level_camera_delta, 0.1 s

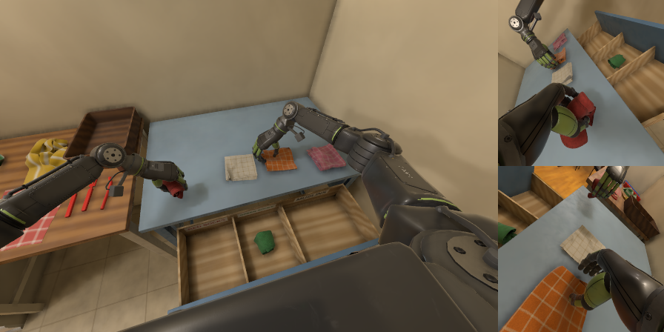R 81 573 495, 8 100 1, -97 8 -25, 52, tips 15 13 124, 21 80 125, 4 80 125, -12 81 121, -27 83 109. L -268 540 313, -1 100 -1, -96 -1 -29, 17, tips 18 -36 122, 20 -84 126, 3 -52 128, -12 -62 122, -28 -64 109. Base. Head -15 52. Camera 1434, 0 79 61, 100 0 0

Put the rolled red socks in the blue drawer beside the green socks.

R500500500500500500499t500500500i500500500m500500500r500500500l500500500 L513497477500500500486t499491497i500500500m502510496r500499500l500500500 B500500500 E500500
